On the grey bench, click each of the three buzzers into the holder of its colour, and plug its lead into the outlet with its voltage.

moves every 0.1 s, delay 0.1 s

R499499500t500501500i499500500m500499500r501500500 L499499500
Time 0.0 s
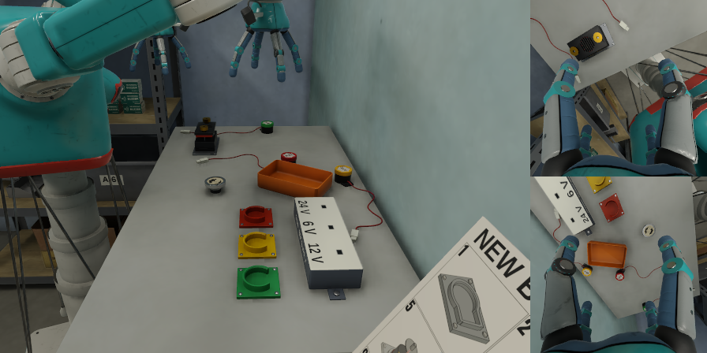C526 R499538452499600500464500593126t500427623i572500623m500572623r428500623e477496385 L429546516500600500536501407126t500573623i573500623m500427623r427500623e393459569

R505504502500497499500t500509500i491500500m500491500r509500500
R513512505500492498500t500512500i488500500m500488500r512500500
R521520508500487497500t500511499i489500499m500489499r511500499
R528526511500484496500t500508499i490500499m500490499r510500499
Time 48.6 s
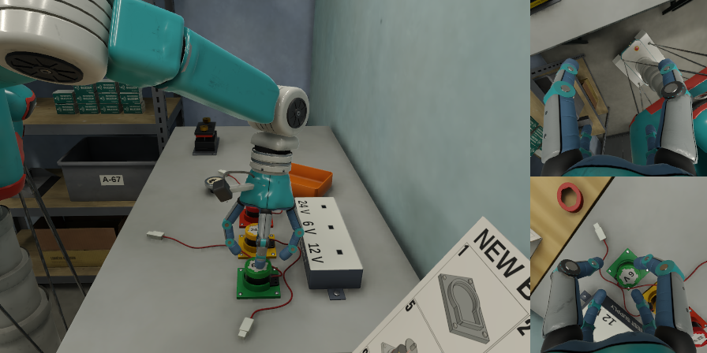C526 R496590370487596475506526596059t500464623i536500623m500536623r464500623e451505341 L390546485500600500549501413126t500573623i573500623m500427623r427500623e348459532

R502501490477522500500
R501501491480518500500
R501500494485514499500
R500500496490509499500
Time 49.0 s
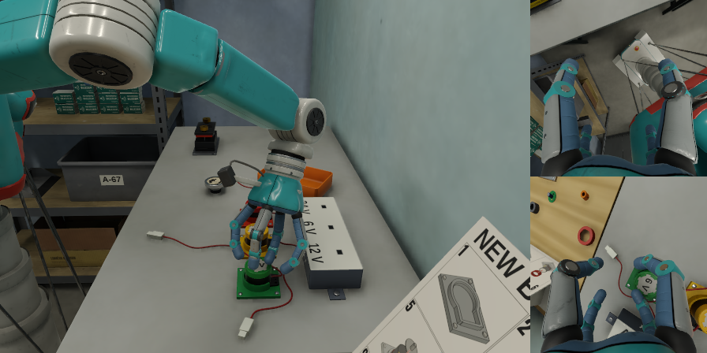C526 R496591365475584452533554577059t500464623i536500623m500536623r464500623e458509354 L390546485500600500549501413126t500573623i573500623m500427623r427500623e348459532

R499499497495504499500
hold
hold
R500499500
Rt500513500
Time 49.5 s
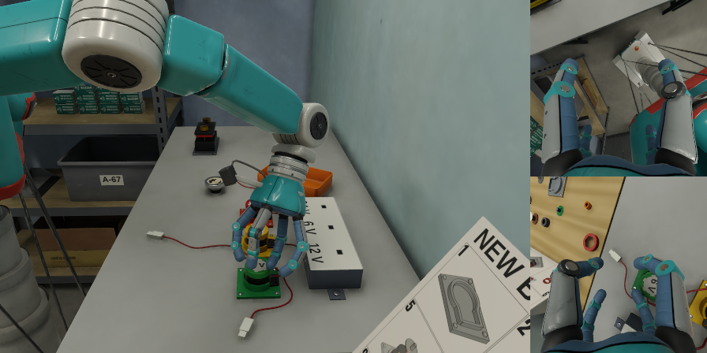C526 R496591364473581448538559571059t500464623i536500623m500536623r464500623e459510357 L390546485500600500549501413126t500573623i573500623m500427623r427500623e348459532

Rt500508503
Rt500515499
Rt500522491
Rt500525487
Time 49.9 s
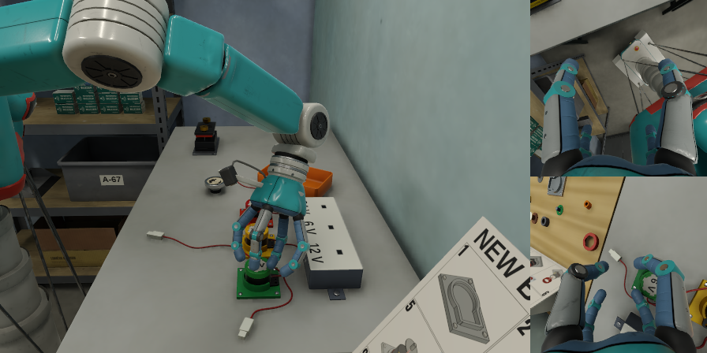C526 R497591364473581448538558572049t500474625i536500623m500536623r464500623e459510357 L390546485500600500549500413126t500573623i573500623m500427623r427500623e348459532

Rt500521487
Rt500517488
Rt500514489
Rt500513490
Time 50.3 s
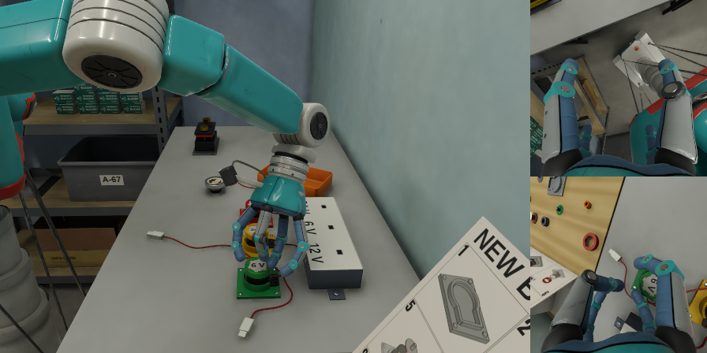C526 R497591364473581448538558572020t500503609i536500623m500536623r464500623e459510357 L390546485500600500549501413126t500573623i573500623m500427623r427500623e348459532

Rt500512489
Rt500511483
Rt500508487
Rt500504492
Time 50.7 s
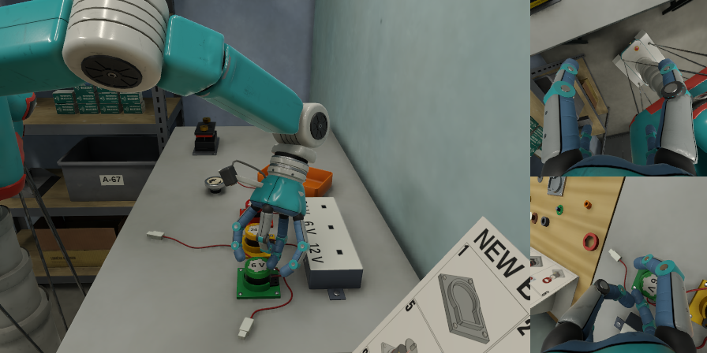C526 R497591364473581448538558572004t500519594i536500623m500536623r464500623e459510357 L390546485500600500549501413126t500573623i573500623m500427623r427500623e348459532

Rt500501495i493500501m500492500r507500501
Rt500500496i494500502m500494502r506500502
Ri494500502m500487497r506500502
Ri494500501m500487496r506500501
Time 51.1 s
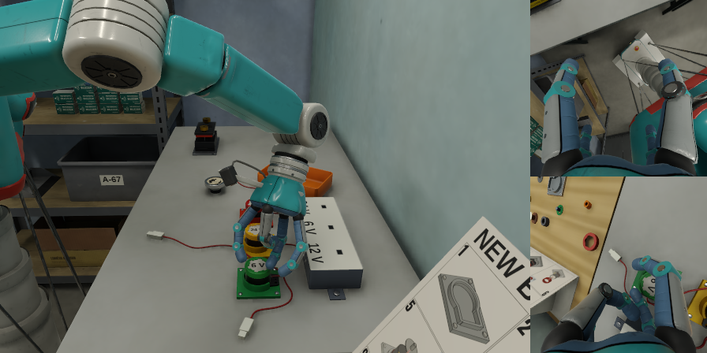C526 R497591364473581448538558572000t500523585i533500623m500533623r467500623e459510357 L390546485500600500549501413126t500573623i573500623m500427623r427500623e348459532

Ri492500500m500487495r508500500
Rt500500501i491500500m500487495r509500500
Ri491500499m500488494r509500499
Ri491500498m500488493r509500498
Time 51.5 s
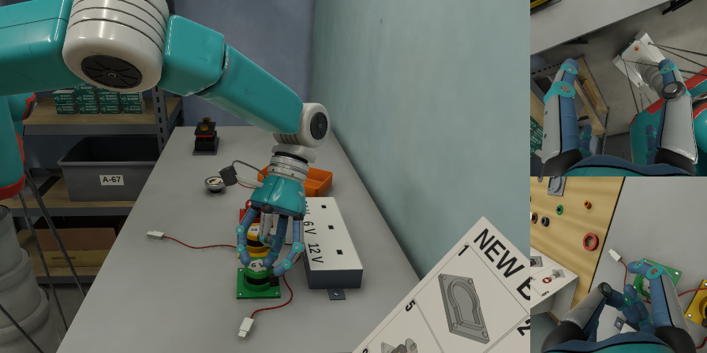C526 R497591364473581448538558572000t500523583i526500625m500519620r474500625e459510357 L390546485500600500549501413126t500573623i573500623m500427623r427500623e348459532

Rt500500501m500489492
Ri496500499m500489492r504500499
Rm500490492
Rm500490491
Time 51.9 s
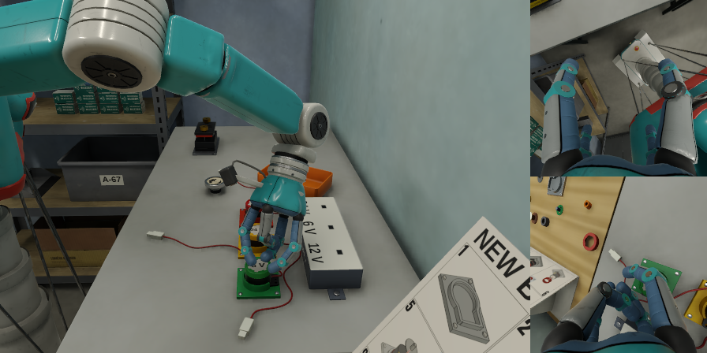C526 R497591364473581448538558572000t500523584i516500623m500503610r484500623e459510357 L390546485500600500549501413126t500573623i573500623m500427623r427500623e348459532

Rm500491491
R499501498t500501500m500491491
R496507493500499500500t500501500m500492491
R493513487500498500500m500492490
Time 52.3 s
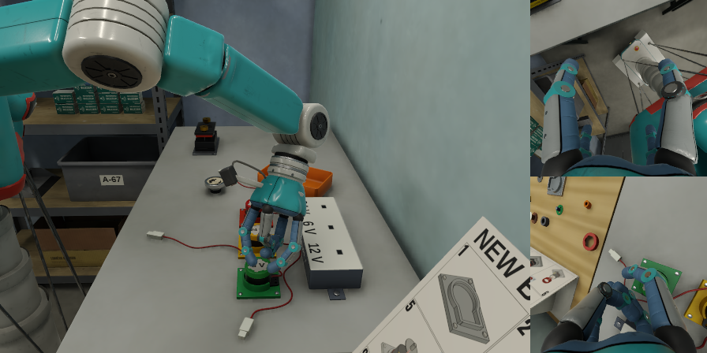C526 R497591364473581448538558572000t500522583i515500623m500498605r485500623e459510357 L390546485500600500549500413126t500573623i573500623m500427623r427500623e348459532

R491520481500497500500
R490524478501497500500m500492490
R490524480501497499500t500501502
R492522485500497499500t500501503m500493490
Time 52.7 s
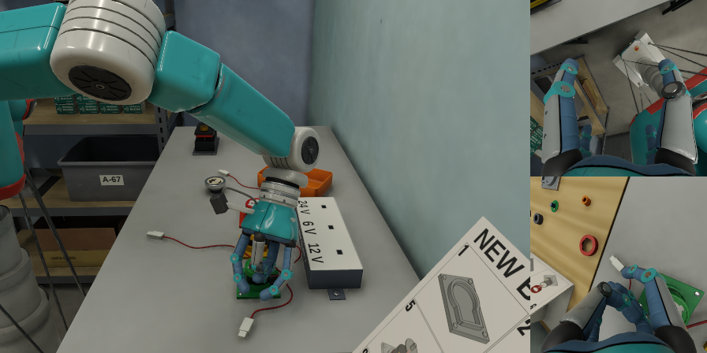C526 R494598358475581447536558573000t500522582i515500623m500497601r485500623e458513352 L390546485500600500549500413126t500573623i573500623m500427623r427500623e348459532

R496518491e501505502
R499512497m500493490e502504505
R500505500e500504500
R499502500501500500500t500500502e500504498
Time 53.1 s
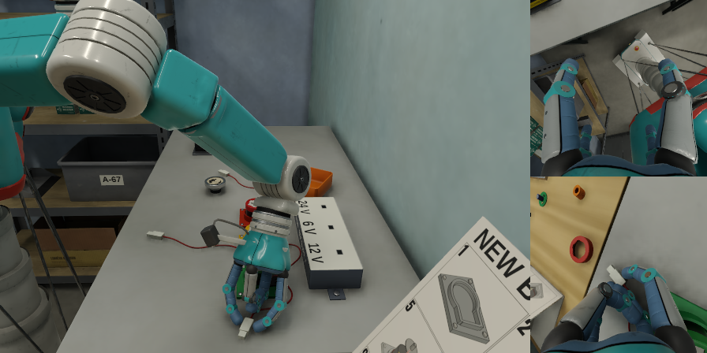C526 R491608352477581447534558574000t500523582i515500623m500497600r485500623e458515352 L390546485500600500549501413126t500573623i573500623m500427623r427500623e348459532

Ri501500501e500501500
hold
Rt500500503i501500502r501500501
Ri494500500m500493490r506500500
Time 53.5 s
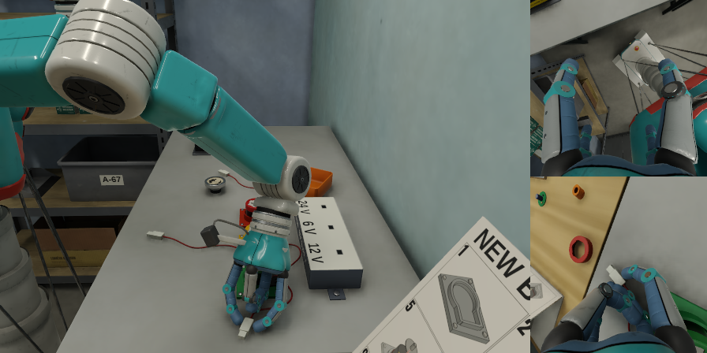C526 R491608352477582447534558574000t500523581i515500623m500497599r485500623e458516351 L390546485500600500549500413126t500573623i573500623m500427623r427500623e348459532

Rt500500504
hold
Ri498500500m500493490r501500500
Ri499501500r500501500
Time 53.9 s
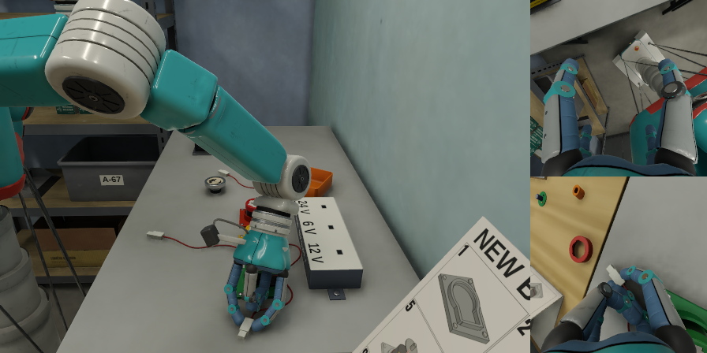C526 R491608352477582447534558574000t500523581i512500623m500496598r487500624e458516351 L390546485500600500549500413126t500573623i573500623m500427623r427500623e348459532

Ri500501501r500501501
hold
hold
hold
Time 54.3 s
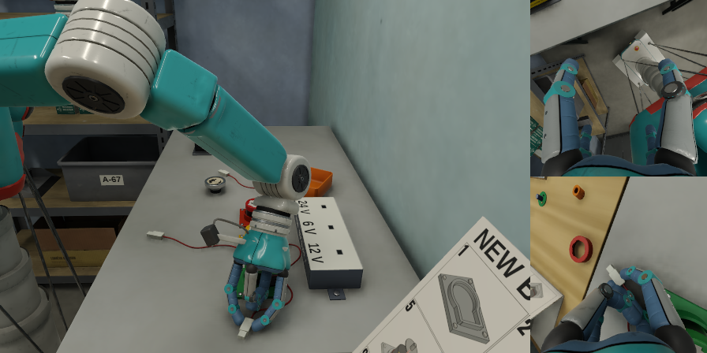C526 R491608353477582447534558574000t500523581i512500624m500496597r487500624e458516351 L390546485500600500549500413126t500573623i573500623m500427623r427500623e348459532

hold
R499502499
R499501499
hold
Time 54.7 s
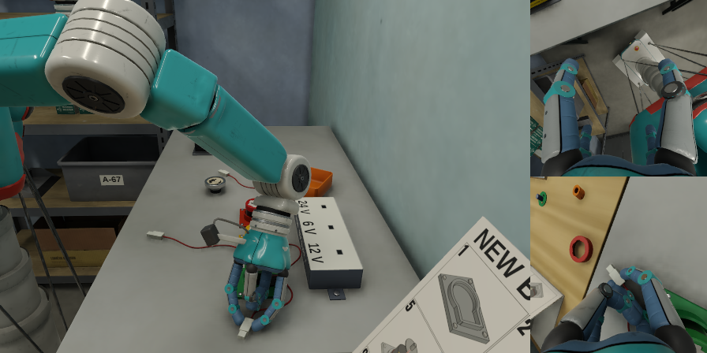C526 R491607353477582447534558574000t500524581i512500624m500496597r488500624e458516351 L390546485500600500549500413126t500573623i573500623m500427623r427500623e348459532

hold
Ri496500499m500494491r504500499
Ri491500497r510500497
Rt500500503
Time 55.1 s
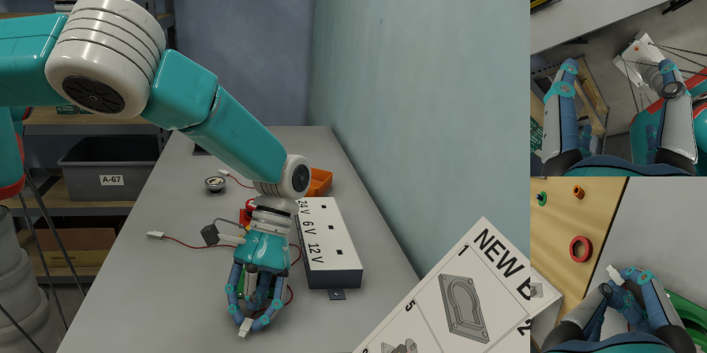C526 R491607353477582447534558575000t500523580i512500624m500496597r488500624e458515351 L390546485500600500549500413126t500573623i573500623m500427623r427500623e348459532

hold
Rr509500496
Rr508500496
Rt500500504
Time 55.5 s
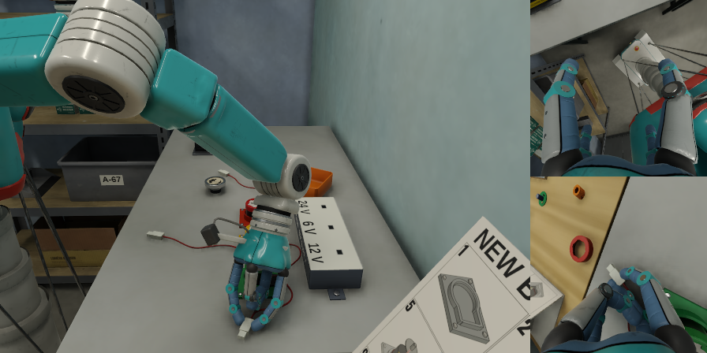C526 R491607353477582447534557575000t500524580i512500625m500496597r489500625e458515351 L390546485500600500549500413126t500573623i573500623m500427623r427500623e348459532

hold
Rt500500505
hold
hold
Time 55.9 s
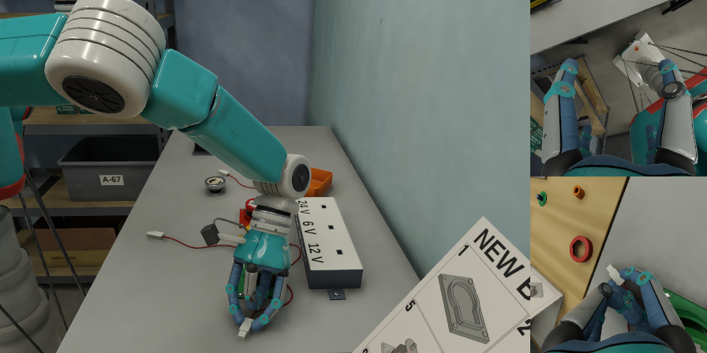C526 R491607353477582447534557575000t500524580i512500625m500496596r488500625e458515351 L390546485500600500549500413126t500573623i573500623m500427623r427500623e348459532

R499493499
R499485500
R500479501t500499503
R500478502
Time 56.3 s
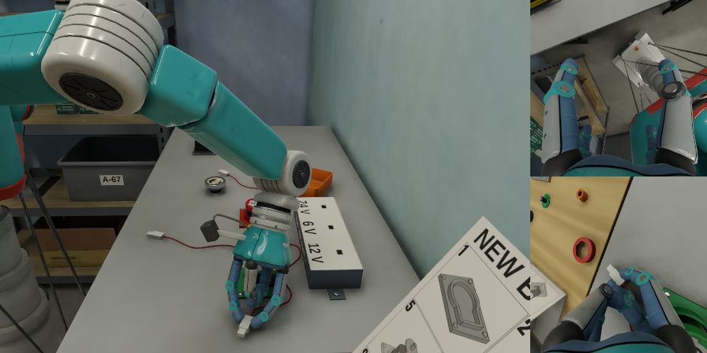C526 R491606352477582447534558575000t500524581i512500625m500496597r488500625e457514350 L390546485500600500549501413126t500573623i573500623m500427623r427500623e348459532

R500476502
R501473502501498501500t500500504i491500497
R503470507504488504500
R505470512507478507500t500500505
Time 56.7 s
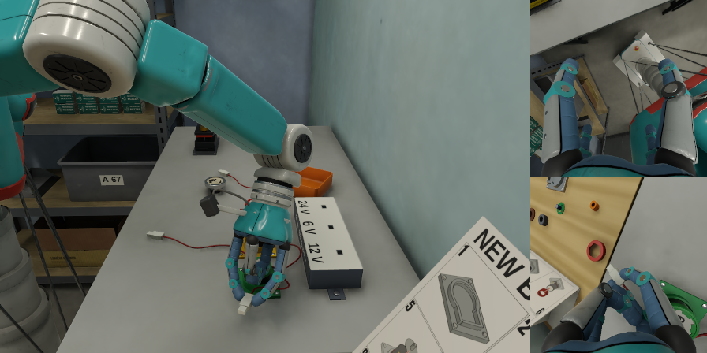C526 R492595354477582448532557575000t500523580i512500625m500495596r488500625e455508348 L390546485500600500549501413126t500573623i573500623m500427623r427500623e348459532

R507477516509470509500
R507485517510466511500
R507491517510464511500
R507494517509463510500e498495499
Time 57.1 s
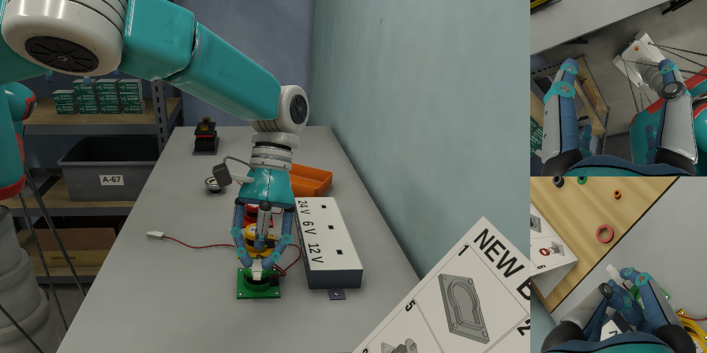C526 R495585360487586451491548587000t500524580i512500626m500496597r488500625e453504346 L390546485500600500549501413126t500573623i573500623m500427623r427500623e348459532

R507496516507462509500e498494500
R507497516505462508500
R507498516504462507500
R507498516503461507500
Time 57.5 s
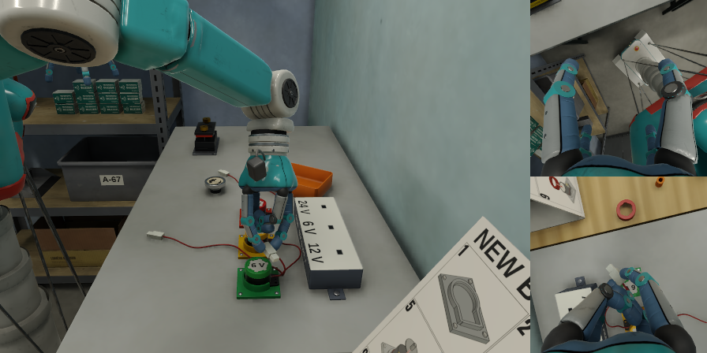C526 R499584368500591458438534571000t500524580i512500626m500496597r488500625e452502345 L390546485500600500549500413126t500573623i573500623m500427623r427500623e348459532

R507499516501461507500
R507499516500461506500
R506499516499461505500
R507498516498461504500e500496503
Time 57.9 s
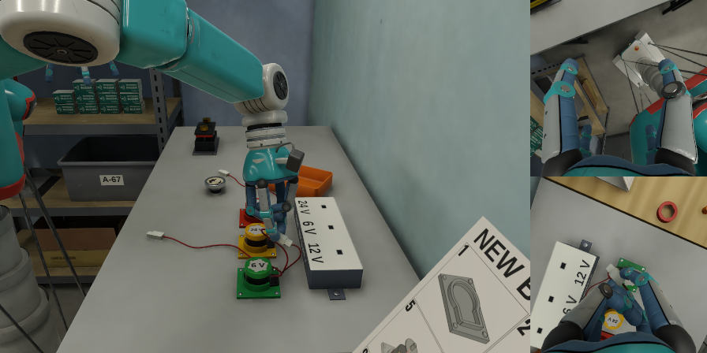C526 R503584375514592465406524524000t500524580i512500626m500496596r488500625e452502345 L390546485500600500549501413126t500573623i573500623m500427623r427500623e348459532

R507498516496461503500
R507498517494461502500
R507499516493462502500
R507499515492462501500
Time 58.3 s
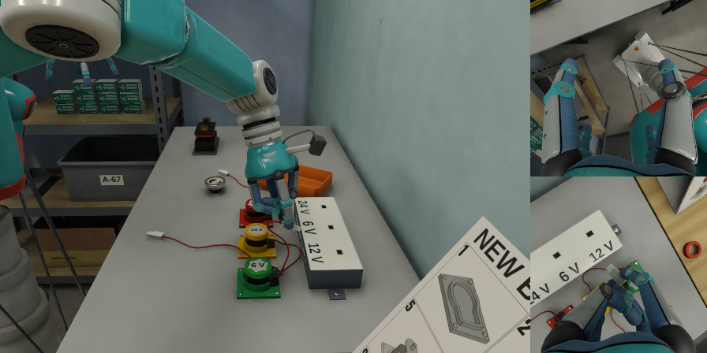C526 R506584383528592472408518466000t500524580i512500626m500496597r488500625e452501346 L390546485500600500549501413126t500573623i573500623m500427623r427500623e348459532

R506499516490462500500
R507499517489462500500e502497507
R507499517487463499500
R507499516486463498500
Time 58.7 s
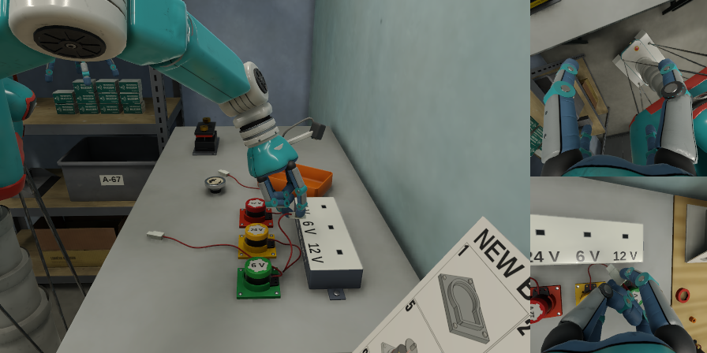C526 R509584389540589478436510424000t500524580i512500626m500496597r488500625e453501348 L390546485500600500549501413126t500573623i573500623m500427623r427500623e348459532

R507499516485464498500
R507498515484465497500
R507498516483465496500e503497511
R507499517482466495500
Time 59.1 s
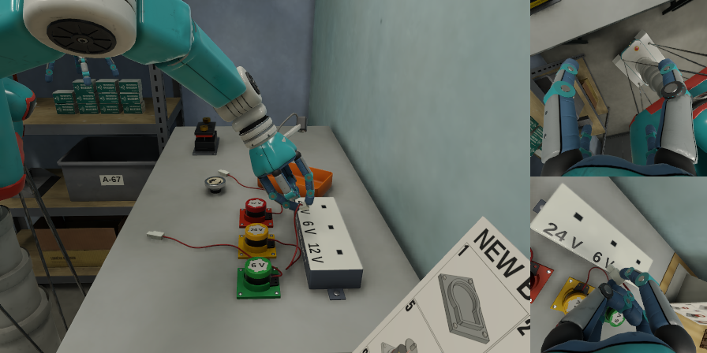C526 R514584398554583486493488401000t500524580i512500626m500496597r488500625e454501352 L390546485500600500549501413126t500573623i573500623m500427623r427500623e348459532

R507499516480467495500
R507499516479468494500e504505508
R507499516478468493500e504506508
R507500516477469493500e504503511
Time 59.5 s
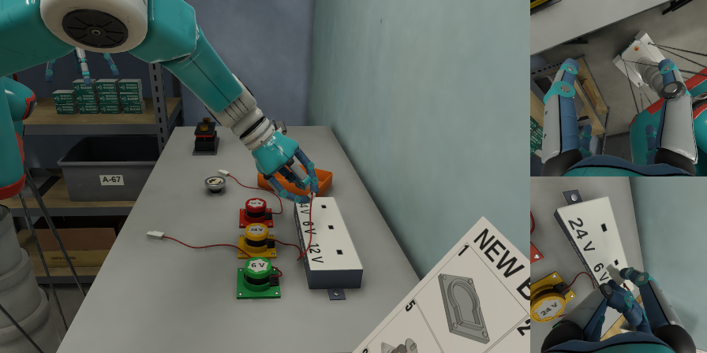C526 R517584405565576493539459418000t500524580i512500626m500496597r488500625e456500356 L390546485500600500549501413126t500573623i573500623m500427623r427500623e348459532

R508499517476470492500e505506511
R507500517475472491500e505507512
R507501515476474491500
R507502515478477492500e505509513
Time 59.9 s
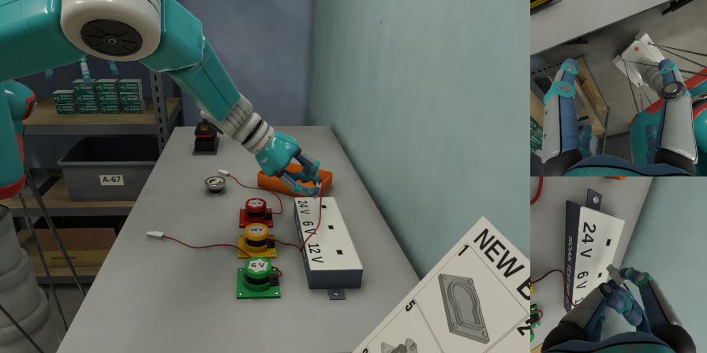C526 R521584413575566500561430462000t500524580i512500626m500496596r488500625e458503361 L390546485500600500549500413126t500573623i573500623m500427623r427500623e348459532

R506505513485485494500e505511510
R504508509492493497500e504509510
R502505505
hold
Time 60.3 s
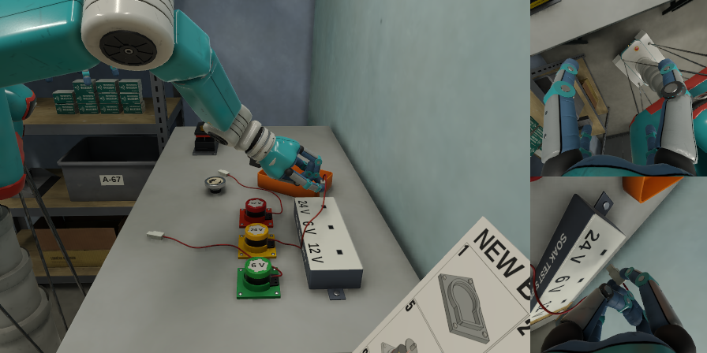C526 R524587419580560504560420496000t500524580i512500626m500496597r488500625e460506367 L390546485500600500549500413126t500573623i573500623m500427623r427500623e348459532

hold
hold
hold
R499499500
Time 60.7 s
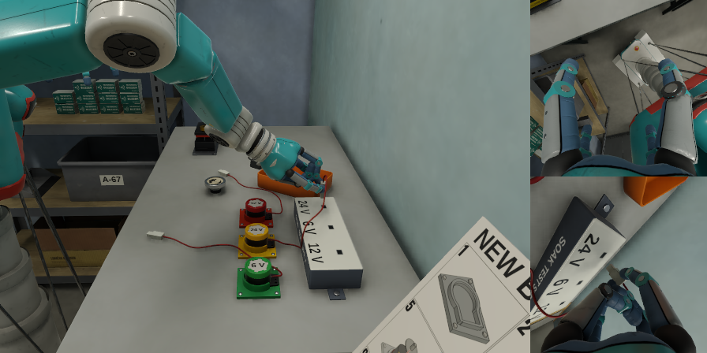C526 R524587419580560504560420496000t500524580i512500626m500496596r488500625e460507367 L390546485500600500549501413126t500573623i573500623m500427623r427500623e348459532

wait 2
R502503499499496498500
R504508499499493497500
R505510498499493497500
R504507499500494498500
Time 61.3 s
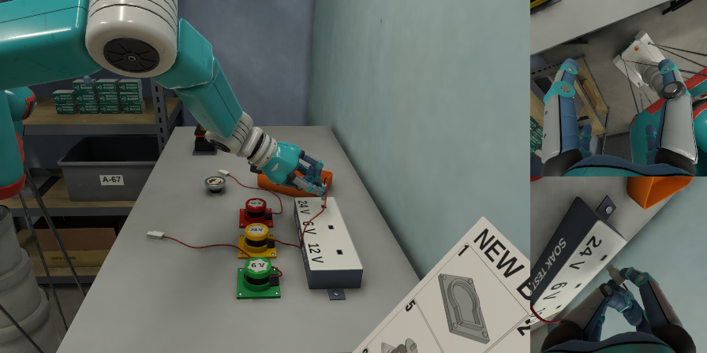C526 R525589419581558506558419499000t500524580i512500626m500496597r488500625e460509367 L390546485500600500549500413126t500573623i573500623m500427623r427500623e348459532

hold
R500499500
hold
R499499500
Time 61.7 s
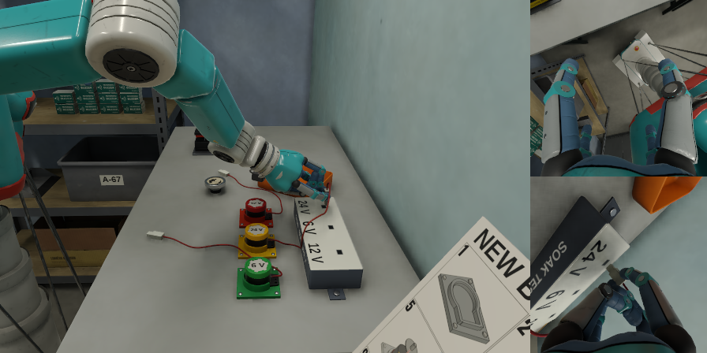C526 R527592419582557511557418503000t500524580i512500626m500496596r488500625e461511366 L390546485500600500549500413126t500573623i573500623m500427623r427500623e348459532

hold
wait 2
R498501499501499500500
R498504499502498500500
R498505499
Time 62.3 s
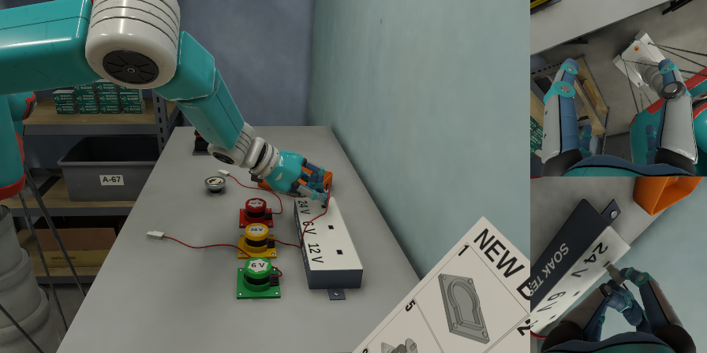C526 R526593419582556513557418503000t500524580i512500626m500496597r488500625e461511365 L390546485500600500549500413126t500573623i573500623m500427623r427500623e348459532

R499504500
R499504500
R500506500500500501500
hold
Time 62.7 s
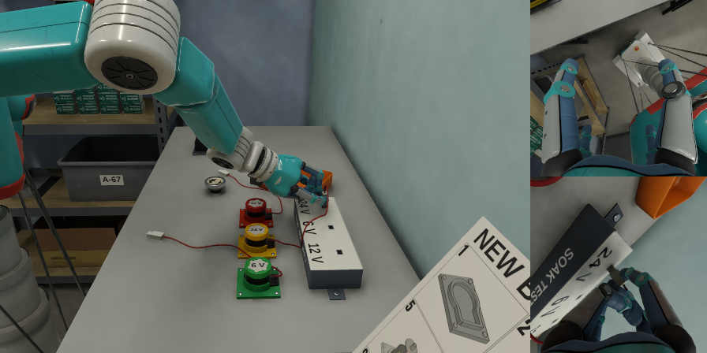C526 R526594419582556514556417502000t500524580i511500626m500496596r488500625e461513365 L390546485500600500549500413126t500573623i573500623m500427623r427500623e348459532

hold
hold
hold
Rt500499504
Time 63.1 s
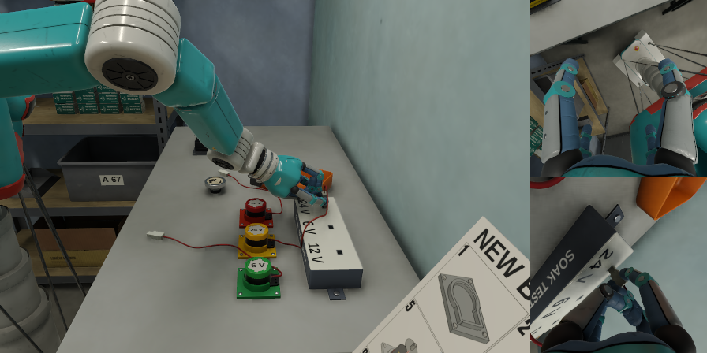C526 R526594419582556514556417502000t500524580i511500626m500496597r488500625e461513365 L390546485500600500549500413126t500573623i573500623m500427623r427500623e348459532

Rt500499503
hold
hold
R501505499
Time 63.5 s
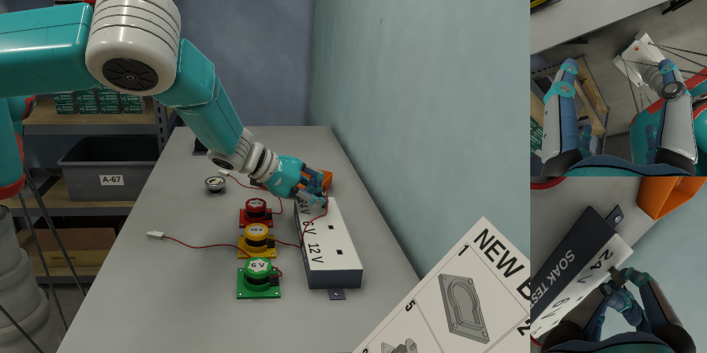C526 R526594419582556514556417502000t500523580i511500626m500495596r488500625e461513365 L390546485500600500549500413126t500573623i573500623m500427623r427500623e348459532

R501506499
hold
R501505499
hold
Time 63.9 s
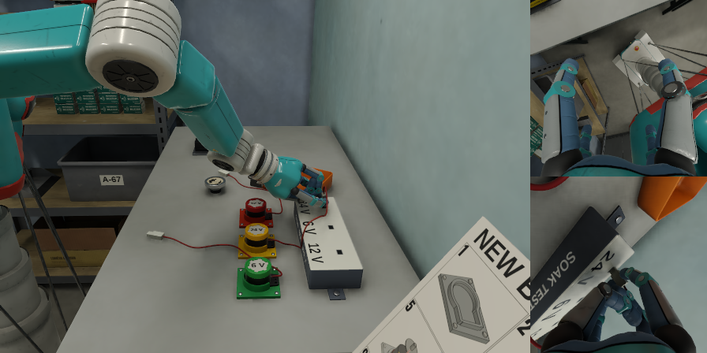C526 R526595419582556514556417502000t500523580i511500626m500495596r489500624e461513365 L390546485500600500549500413126t500573623i573500623m500427623r427500623e348459532

hold
hold
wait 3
Rt500500504i497500498m500494490r503500499
Rt500500505i491500495r513500493
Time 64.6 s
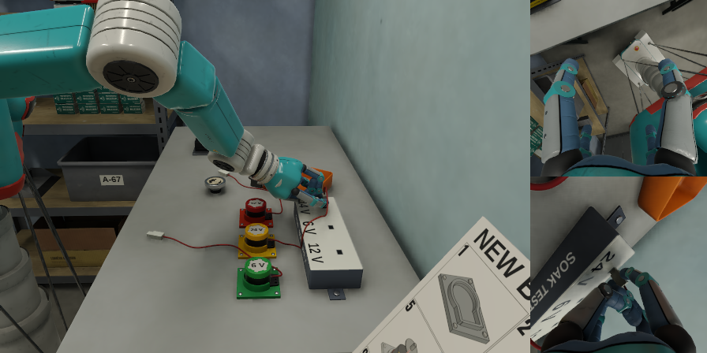C526 R526595419582556514556417502000t500523580i512500626m500495596r489500624e461514365 L390546485500600500549500413126t500573623i573500623m500427623r427500623e348459532

Ri490500495
Rt500500505
Rr511500494
hold
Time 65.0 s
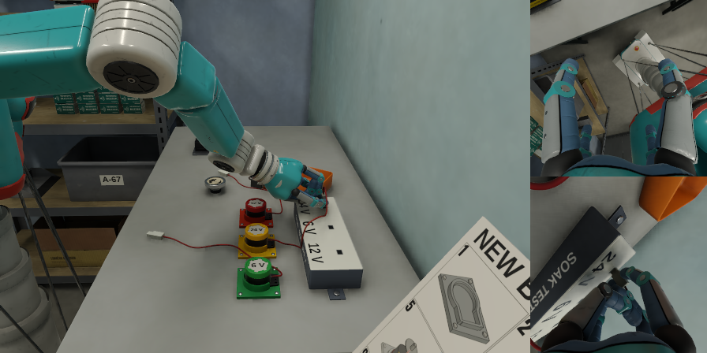C526 R526595419581556514557418502000t500523580i512500625m500495596r490500623e461514365 L390546485500600500549500413126t500573623i573500623m500427623r427500623e348459532

Rt500500504r511500495
hold
hold
hold
R501507501
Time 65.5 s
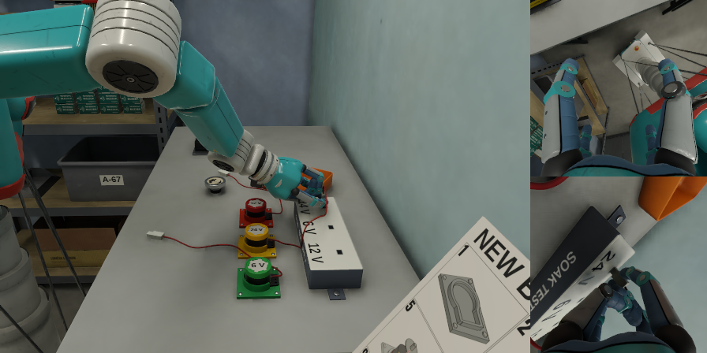C526 R526595419582556514556417502000t500524580i512500625m500495596r490500623e461514365 L390546485500600500549500413126t500573623i573500623m500427623r427500623e348459532

R502509501
R502509501
hold
hold
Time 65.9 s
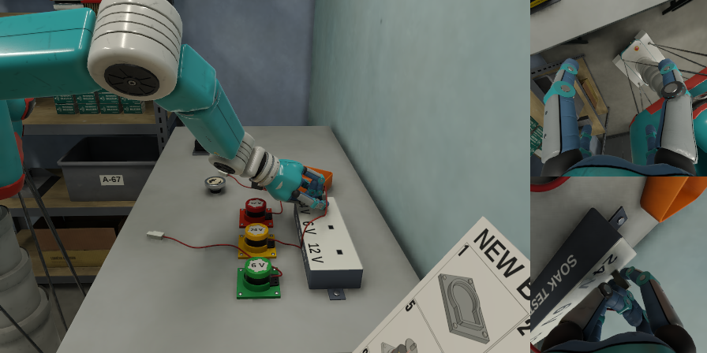C526 R526596419582556514556417502000t500524580i512500625m500495596r490500624e461515365 L390546485500600500549500413126t500573623i573500623m500427623r427500623e348459532

hold
hold
hold
R500505500
hold
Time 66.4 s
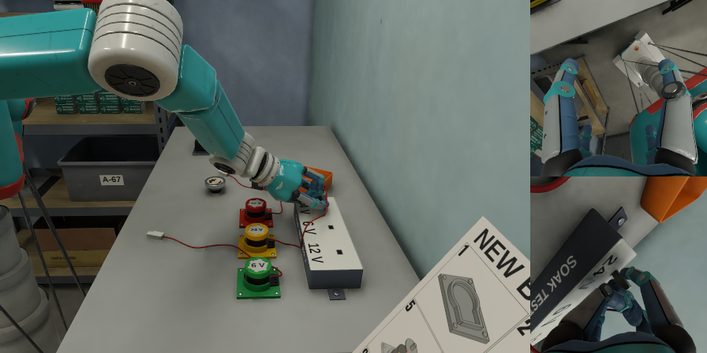C526 R527596419582556514556417502000t500524580i512500625m500495596r490500624e461515365 L390546485500600500549500413126t500573623i573500623m500427623r427500623e348459532

hold
hold
hold
hold
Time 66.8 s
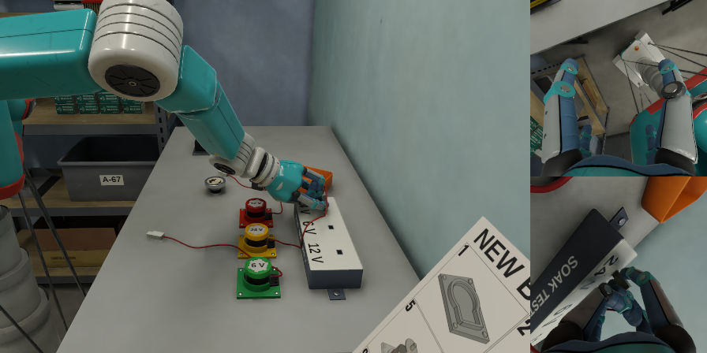C526 R527597419582556514556417502000t500524580i512500625m500495596r490500624e461515365 L390546485500600500549500413126t500573623i573500623m500427623r427500623e348459532

hold
hold
hold
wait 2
R500501501
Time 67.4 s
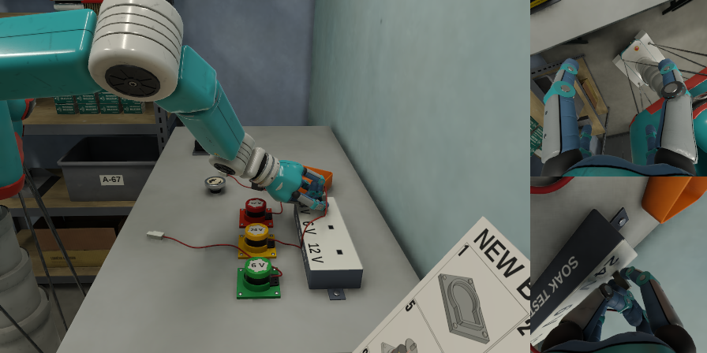C526 R526597419582556514556417502000t500524580i512500625m500495596r490500623e461515365 L390546485500600500549500413126t500573623i573500623m500427623r427500623e348459532

R501499501
R501499501
hold
hold
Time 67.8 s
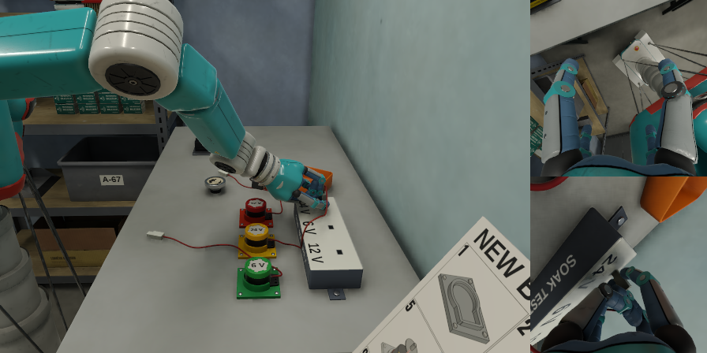C526 R527596419581557514557418502000t500524580i512500625m500495596r490500624e461514365 L390546485500600500549500413126t500573623i573500623m500427623r427500623e348459532

hold
hold
hold
hold
